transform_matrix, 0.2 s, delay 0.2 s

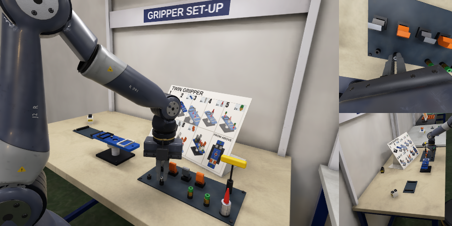R 382 -141 34, -1 0 -100, 50 -87 0, 9. Base. Camera -42 -423 373, 82 51 -26, 54 -84 5
matrix: 0.869 0.495 -0.005 0.382 0.495 -0.869 0.002 -0.141 -0.004 -0.005 -1.000 0.034; gripper: 0.009
base: 0.000 0.000 0.000

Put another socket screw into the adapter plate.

matrix: 0.751 0.661 -0.006 0.385 0.661 -0.751 0.001 -0.124 -0.004 -0.004 -1.000 0.065; gripper: 0.000
